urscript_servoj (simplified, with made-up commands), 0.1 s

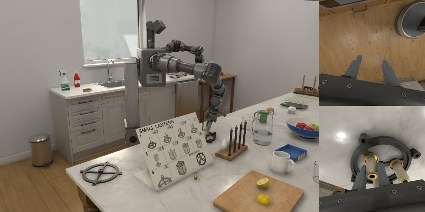R joints 85 48 -124 102 -62 2 -33, 391 -376 54, -25 2 -97, -9 -100 0, 24. L joints 109 39 -121 78 -75 18 -135, 589 402 271, 0 0 -100, -99 -13 0, 50. Torso joints 929. Base. Camera -242 -1911 683, 18 95 -27, 98 -18 0
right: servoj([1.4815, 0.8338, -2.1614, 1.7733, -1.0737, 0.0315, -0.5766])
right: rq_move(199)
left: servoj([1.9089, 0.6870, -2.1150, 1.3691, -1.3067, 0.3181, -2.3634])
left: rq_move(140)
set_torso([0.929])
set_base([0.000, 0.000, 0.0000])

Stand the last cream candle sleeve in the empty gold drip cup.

right: servoj([1.4809, 0.8346, -2.1612, 1.7750, -1.0724, 0.0300, -0.5754])
right: rq_move(171)
set_base([0.000, 0.000, 0.0001])
